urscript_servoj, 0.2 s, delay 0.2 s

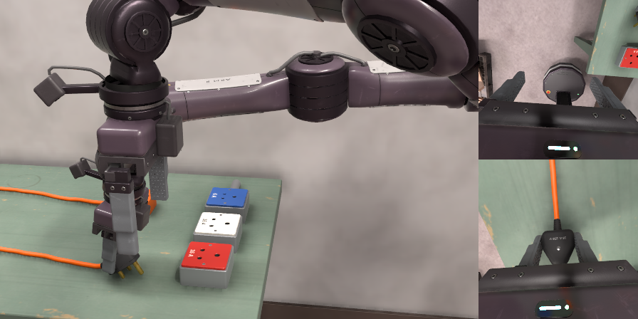R joints 86 1 -94 17 -75 -2 115, 706 -161 36, 18 -3 -98, -15 -99 0, 51. L joints 133 12 -124 72 -84 46 139, 555 118 284, 0 0 -100, 0 -100 0, 110. Torso joints 679. Camera 368 669 603, 13 -90 -40, -99 -14 -1
servoj([1.5089, 0.0251, -1.6416, 0.3037, -1.3164, -0.0349, 2.0090]) # right
rq_move(137) # right
servoj([2.3199, 0.2139, -2.1724, 1.2542, -1.4629, 0.8072, 2.4264]) # left
rq_move(0) # left
set_torso([0.679])

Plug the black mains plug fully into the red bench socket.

servoj([1.5170, 0.1619, -1.5810, 0.5609, -1.3284, -0.1258, 2.1072]) # right
rq_move(159) # right
servoj([2.3216, 0.2137, -2.1711, 1.2557, -1.4642, 0.8068, 2.4273]) # left
